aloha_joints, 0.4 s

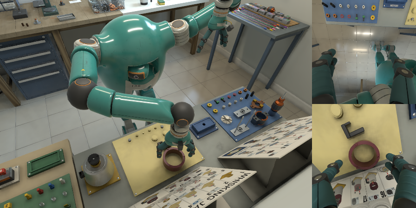R joints 119 44 -86 78 -79 83 168, 575 -64 68, 0 0 -100, 33 94 -1, 103, tips 0 -61 145, 12 59 146, -12 60 146. L joints 110 116 -38 135 -43 108 -31, 259 314 274, 0 0 -100, 0 -100 0, 126, tips 0 75 145, 12 -74 147, -12 -74 147. Torso joints 389. Base. Camera 849 -295 709, -61 32 -72, 46 89 1
[1.912, 2.024, -0.655, 2.350, -0.742, 1.886, -0.550, 1.00, 0.000, 0.075, 0.145, 0.012, -0.074, 0.147, -0.012, -0.074, 0.147, 2.082, 0.762, -1.508, 1.360, -1.383, 1.453, 2.939, 0.82, 0.000, -0.061, 0.145, 0.012, 0.059, 0.146, -0.012, 0.060, 0.146, 0.389, 0.000, 0.000, 0.000]

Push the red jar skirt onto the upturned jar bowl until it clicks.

[1.912, 2.024, -0.655, 2.349, -0.742, 1.886, -0.550, 1.00, 0.000, 0.075, 0.145, 0.012, -0.074, 0.147, -0.012, -0.074, 0.147, 2.075, 0.762, -1.511, 1.365, -1.388, 1.445, 2.943, 0.82, 0.000, -0.061, 0.145, 0.012, 0.060, 0.146, -0.012, 0.060, 0.146, 0.389, 0.000, 0.000, 0.000]
